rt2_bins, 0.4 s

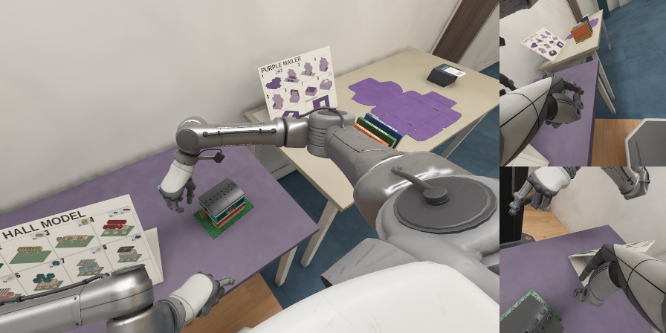R 547 -84 163, 0 0 -100, -38 92 0, 8, tips 16 33 134, 17 68 136, 7 47 80, -11 44 71. L 270 -32 129, -8 -7 -99, -50 87 -2, 0, tips 27 -85 102, 31 -119 131, 5 -43 71, -11 -40 63. Base. Camera 116 -41 779, 56 -36 -75, -54 -84 0

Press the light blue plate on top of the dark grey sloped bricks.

0 130 127 127 128 128 128 234 128 128 128 128 128 128 128 128 128 128 128 128 130 127 127 128 128 128 255 128 128 128 128 128 128 128 128 128 128 128 128 125 127 130
